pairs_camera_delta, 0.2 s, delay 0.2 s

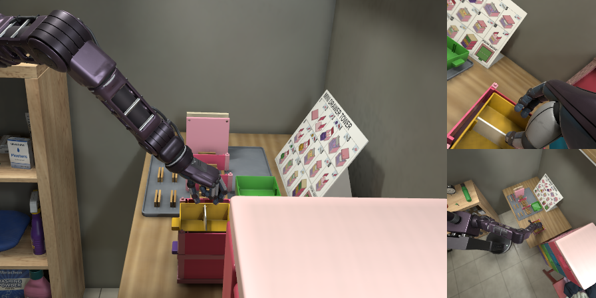R -38 113 1112, 3 85 53, 100 -3 0, 29, tips 13 18 105, 20 60 105, 6 59 105, -8 35 53, -18 33 48. Base. Camera 1525, 5 -91 -42

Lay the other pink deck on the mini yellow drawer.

position x=+1 y=-1 z=+0 rotation rx=+0.1 ry=+0.0 rz=+0.0 grip=-1 thumb thumb_x=+0 thumb_y=+0 thumb_z=+0 index index_x=+0 index_y=-1 index_z=+0 middle middle_x=+0 middle_y=+0 middle_z=+0 ring ring_x=+0 ring_y=-1 ring_z=+2 little little_x=+1 little_y=+0 little_z=+2 | base forward=+0 left=+0 turn_left=+0.1
